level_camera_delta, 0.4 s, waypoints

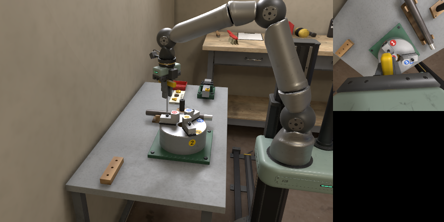R 1 444 1069, 0 100 0, 71 0 70, 17. Base. Camera 677, 0 44 90, 100 0 0

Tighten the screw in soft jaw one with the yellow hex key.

R501508501500500500483 B500500500
